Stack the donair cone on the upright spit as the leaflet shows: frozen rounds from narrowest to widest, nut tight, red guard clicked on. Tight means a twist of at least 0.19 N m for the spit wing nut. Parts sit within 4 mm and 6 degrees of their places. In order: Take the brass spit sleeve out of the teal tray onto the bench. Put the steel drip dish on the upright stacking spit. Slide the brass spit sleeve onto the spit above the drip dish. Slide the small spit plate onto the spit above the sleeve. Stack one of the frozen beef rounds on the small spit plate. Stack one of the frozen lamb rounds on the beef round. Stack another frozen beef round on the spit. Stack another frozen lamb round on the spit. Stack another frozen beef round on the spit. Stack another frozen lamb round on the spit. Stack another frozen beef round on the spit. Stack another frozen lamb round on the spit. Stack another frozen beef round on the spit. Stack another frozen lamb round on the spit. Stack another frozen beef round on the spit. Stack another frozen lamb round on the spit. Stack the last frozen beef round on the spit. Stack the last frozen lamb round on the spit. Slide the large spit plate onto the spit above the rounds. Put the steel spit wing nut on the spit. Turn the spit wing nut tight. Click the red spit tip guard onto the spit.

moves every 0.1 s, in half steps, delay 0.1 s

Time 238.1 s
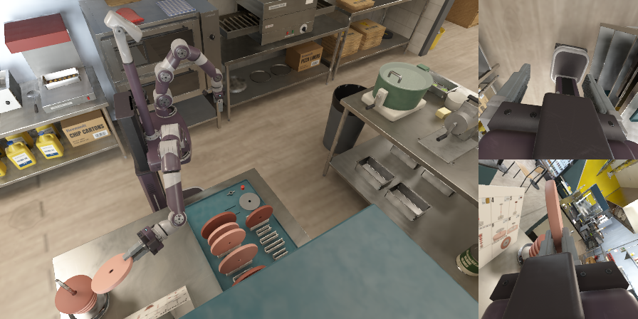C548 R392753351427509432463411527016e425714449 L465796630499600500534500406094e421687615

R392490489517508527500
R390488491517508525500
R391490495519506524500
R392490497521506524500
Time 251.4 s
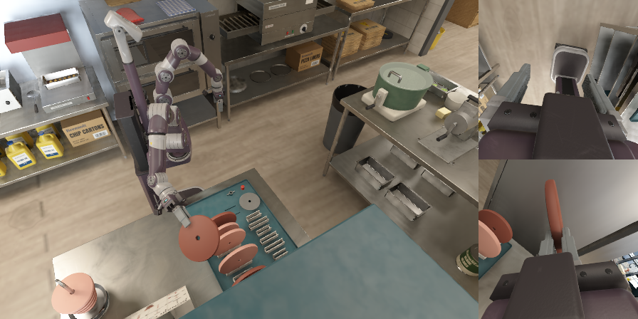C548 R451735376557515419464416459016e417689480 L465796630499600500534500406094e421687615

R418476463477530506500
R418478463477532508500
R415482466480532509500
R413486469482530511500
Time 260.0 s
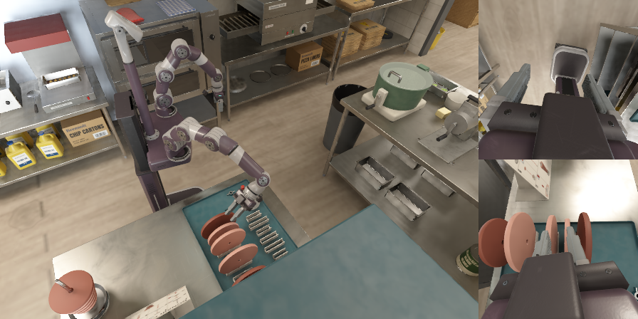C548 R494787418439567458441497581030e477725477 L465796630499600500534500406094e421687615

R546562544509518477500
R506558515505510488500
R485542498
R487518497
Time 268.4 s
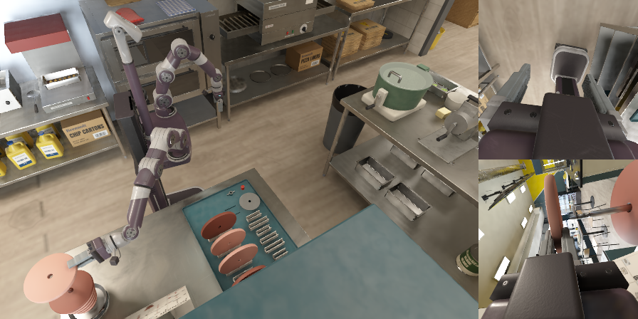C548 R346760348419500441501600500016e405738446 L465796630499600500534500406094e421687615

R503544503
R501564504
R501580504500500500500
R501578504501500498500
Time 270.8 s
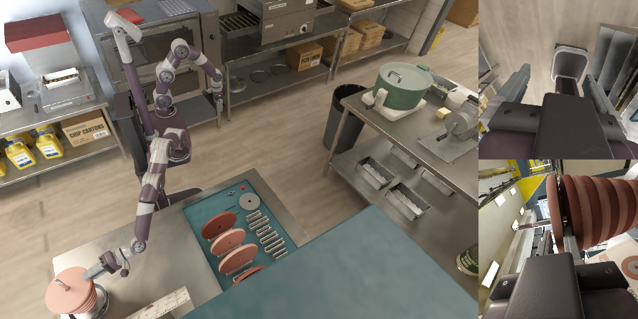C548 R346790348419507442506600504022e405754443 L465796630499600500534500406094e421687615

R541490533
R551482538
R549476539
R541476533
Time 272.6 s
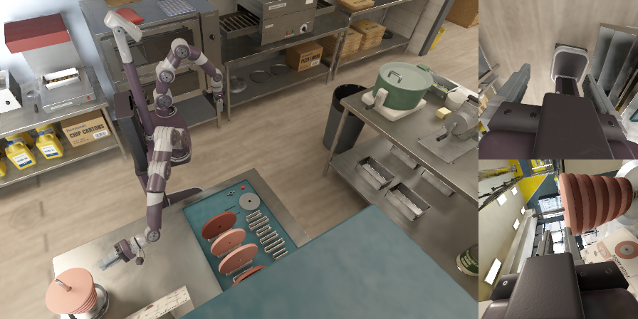C548 R360785359419507442506600504022e413743450 L466796630499600500533500406094e422687616

B519510491
B525514487
B531517484
B536519481
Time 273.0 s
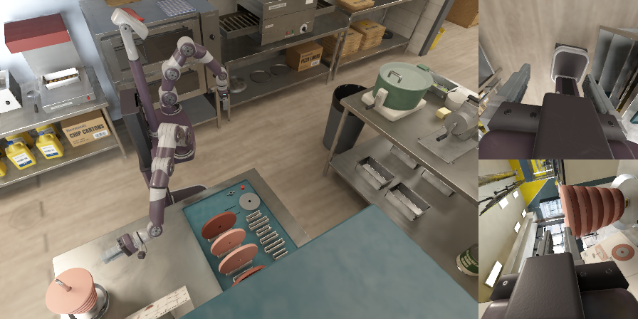C548 R361785369417507445506600504022e417743458 L477796636499600500530500405094e433687623

B541522479
B546525476
B551527474
B554528472
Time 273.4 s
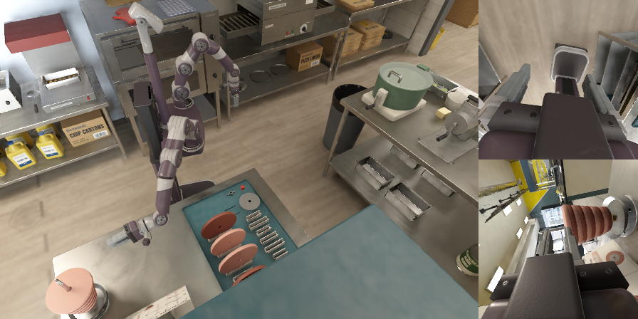C548 R362785385414507450506600503022e423743468 L495796644499600500524500403094e447687633

B557530471
B560531470
B562532468
B563532468
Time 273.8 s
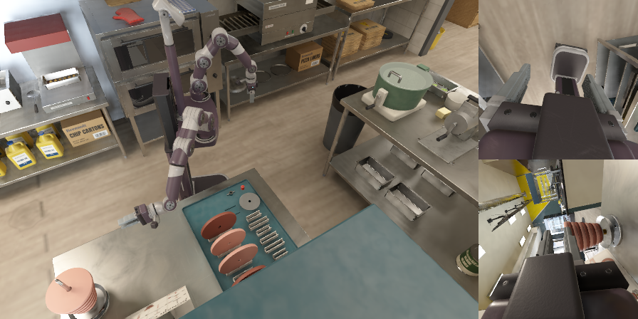C548 R368785412409507459506600503022e438743490 L526796656499600500514500401094e481687651

B564533468
B563533468
B562532468
B561531469
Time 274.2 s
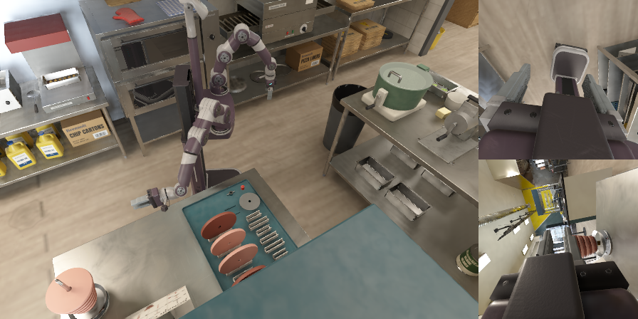C548 R377784437405507468506600502022e454743508 L558796665499600500504500400094e512687663

B559531470
B555529471
B552527473
B548525476
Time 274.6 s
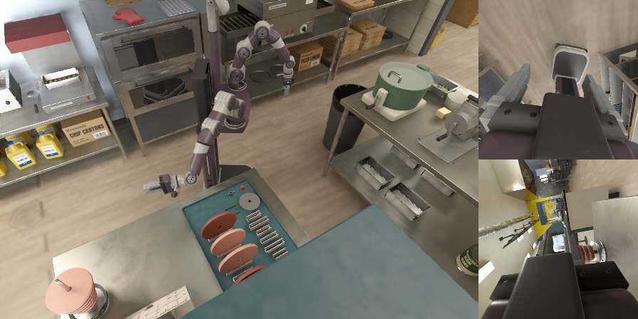C548 R386784459403507477506600501022e469743523 L587796670499600500495500400094e540687672

B544523478
B538520480
R498500500 B533518483
B527515486
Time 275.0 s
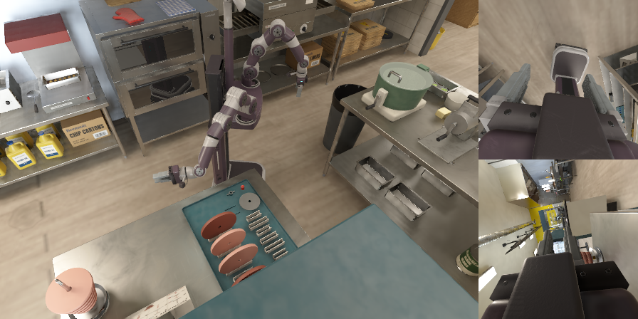C548 R394784473402506483506600501022e480743532 L607796671499600500489500401094e561687677

B521511489
B515508492
B509505496
B504501497
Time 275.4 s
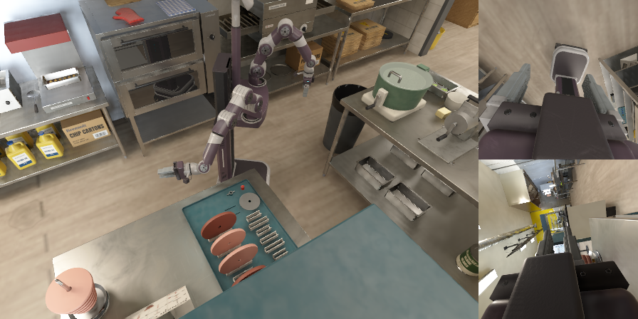C548 R397784479401506485506600501022e484743535 L615796672499600500487500401094e568687678

B506498493
B513497485
B522495475
B531492466
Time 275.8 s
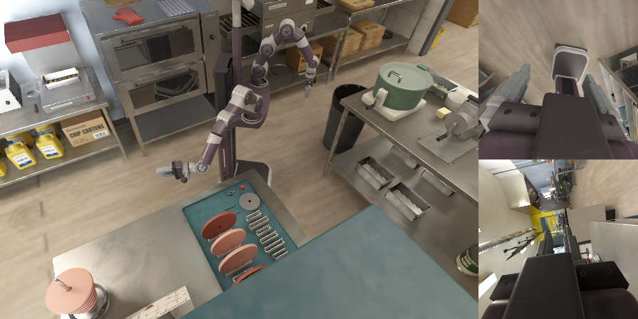C548 R394785483401507490507600501022e486743535 L621795665500600500482500402094e576687674

B539489459
B545487451
B550486444
B555484438
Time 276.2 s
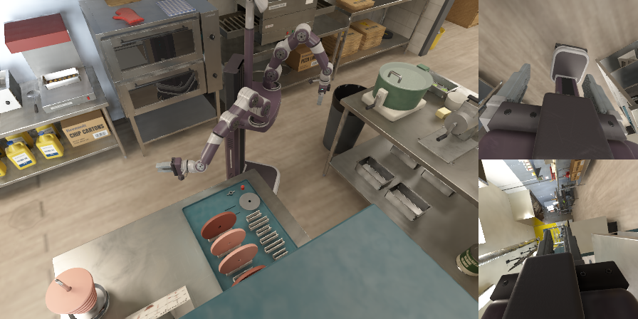C548 R392785491400507502507600500022e488743532 L639796644499600500470500405094e593687661

B560482434
B563481430
B565481427
B567480426
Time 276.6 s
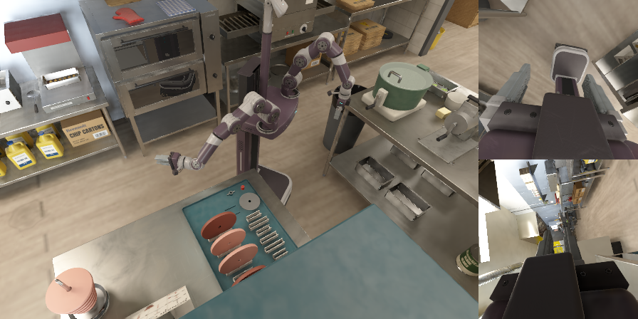C548 R389785506403507523506600498022e491743527 L662796605499600500451500413094e619687632

B567480426
B565481427
B563481430
B561482433
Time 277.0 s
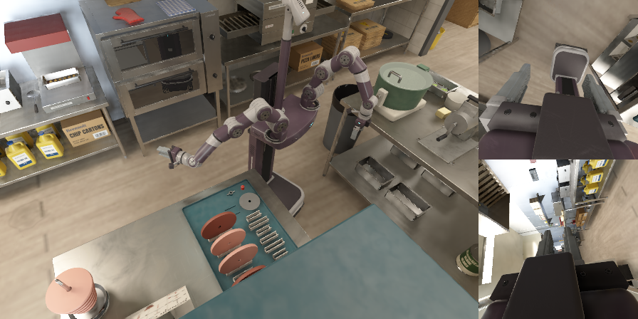C548 R390784525412507546506600497022e494743519 L679796552499600501431500428094e646687585

B557484437
B552485443
B546487450
B539489457
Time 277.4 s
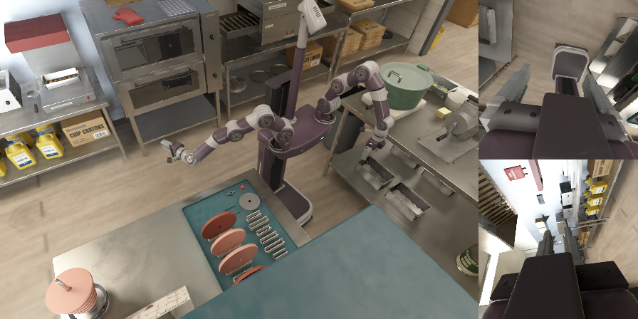C548 R393785537421506561505600496022e495743513 L683796513499600501419500441094e656687551

B532492464
B524494473
B516496482
B508498491
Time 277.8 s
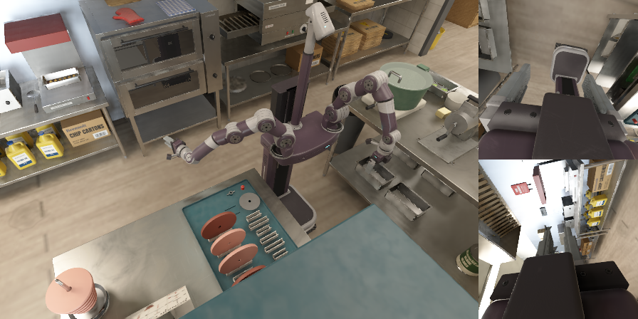C548 R395785543427506568505600496022e494743510 L682796494500600501414500448094e659687535

hold
hold
hold
hold
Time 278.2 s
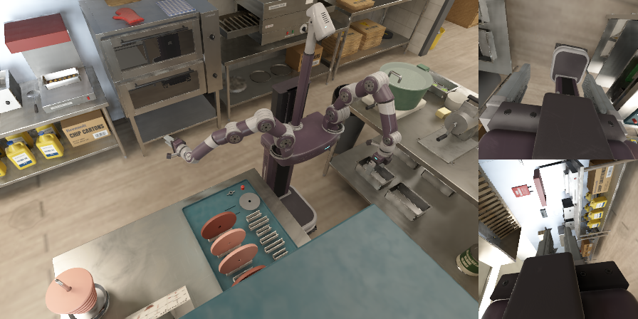C548 R395785544427507568505600495022e494743510 L682796494500600501414500449094e659687534

hold
R514486465505494495508
R524476434507488488500
R531468413508484483500
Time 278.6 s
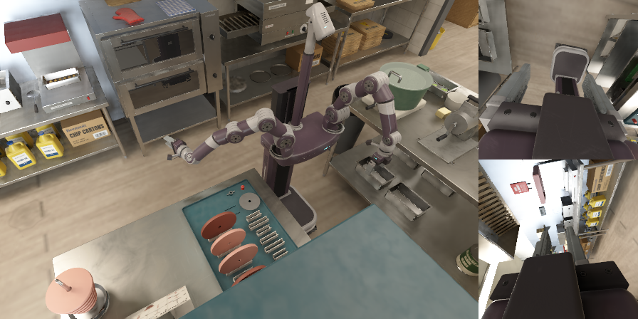C548 R397783539425507566508600498030e495741509 L682796494500600501414500449094e659687534

R534466407510484481500
R535468402512482481500
R536470400513482480500
R539474401514482482500
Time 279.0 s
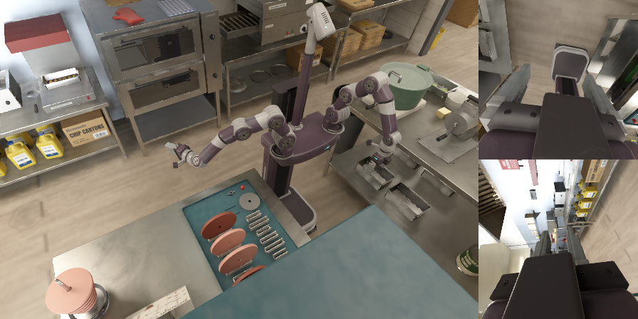C548 R405776516418514555523597509030e505727500 L682796494500600501414500449094e659687534

R541474403512480482500
R543476404514478482500
R547478403514478482500
R549482403514478484500
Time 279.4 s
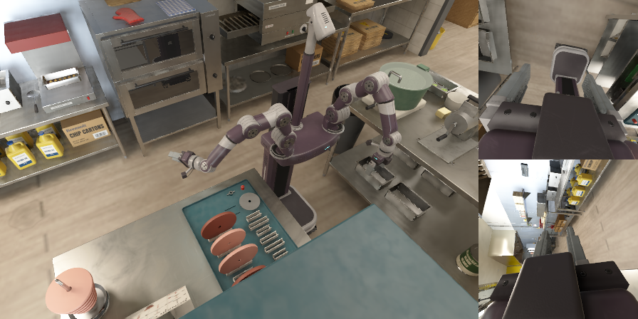C548 R415772494412520543533591524030e514718494 L682796494500600501414500449094e659687534

R552484404514478484500
R552486406516476483500
R556488405516474483500
R559492406517474485500
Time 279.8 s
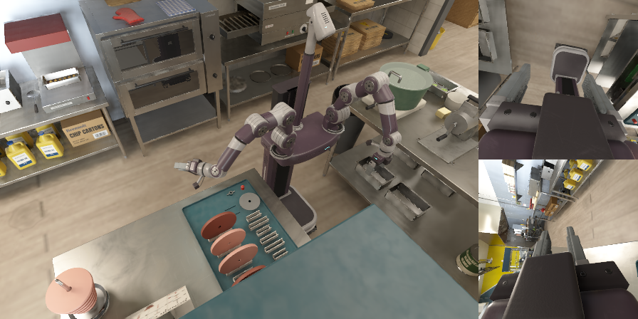C548 R427769473408527530537583541030e522712489 L682796494500600501414500449094e659687534

R561492408517474485500
R564496411517474485500
R564498413517474487500
R562502418518474489500e532492481
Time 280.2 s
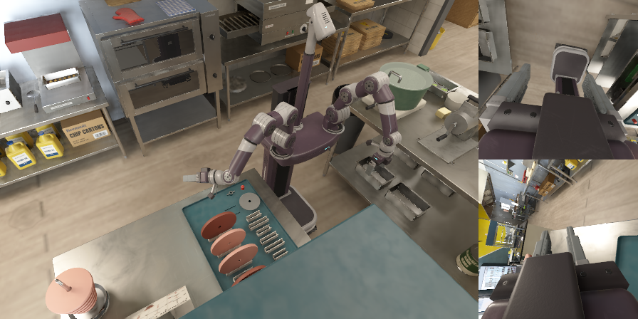C548 R440769453407533516536573558030e530707485 L682796494500600501414500449094e659687534

R561502424516476490500e529494484
R559504431514476490500e528494487
R559504433514476492500
R564510428518476491500
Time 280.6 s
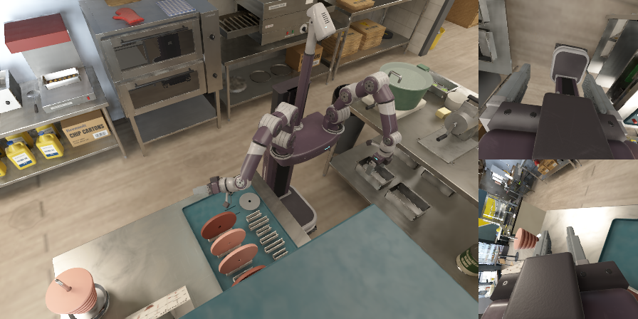C548 R453770438408538503528563572030e536706481 L682796494500600501414500449094e659687534

R573512423520474491500
R577514422518472491500
R578518424518470491500
R580520426521470493500
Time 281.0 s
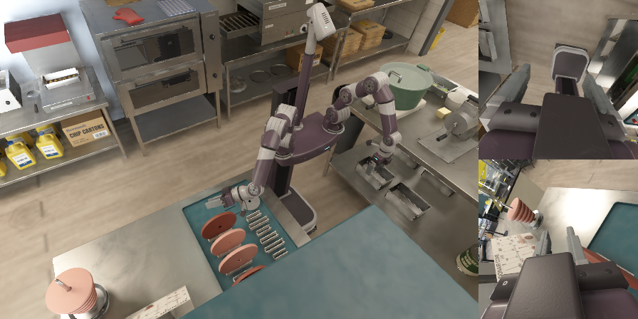C548 R467773423410543492518552584030e540706477 L682796494500600501414500449094e659687534

R581522430521472495500
R583524431519472495500
R583526431519470493500
R584528435519470495500
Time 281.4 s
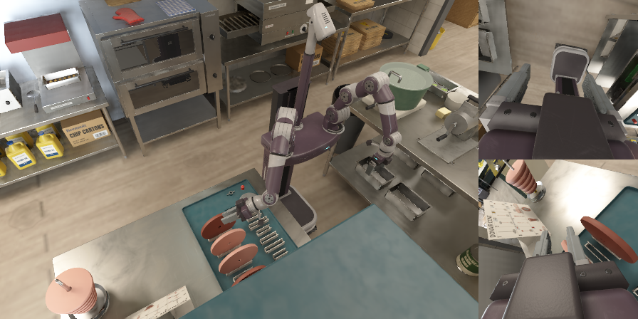C548 R488779405416550480499535593030e548708469 L682796494500600501414500449094e659687534

R585532439520472497500
R586534441520472497500
R586536443519472495500
R587538447518472497500
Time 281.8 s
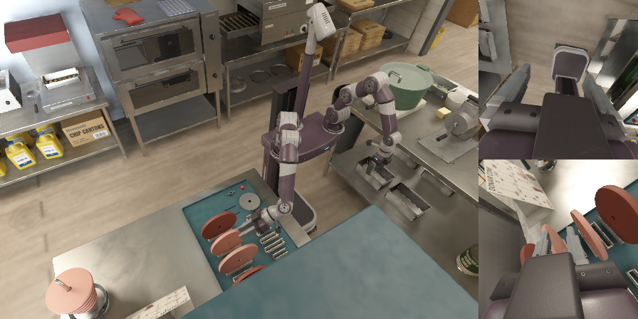C548 R506787392422556471480521596030e555712462 L682796494500600501414500449094e659687534

R588540448518472497500
R588544450518472497500
R588546450518474499500
R585548451518474499500
